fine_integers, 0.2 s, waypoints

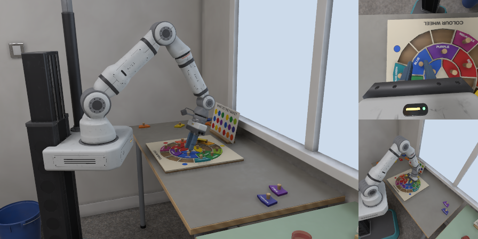R 439 153 65, -35 -23 -91, -47 88 -4, 30. Base. Camera 482 -1238 575, -6 96 -26, 100 6 -2
43938,15268,6507,6494,-26544,1993,2976,0,0,0

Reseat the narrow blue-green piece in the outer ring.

45565,14097,7052,5640,-28429,1132,2976,3,0,-1
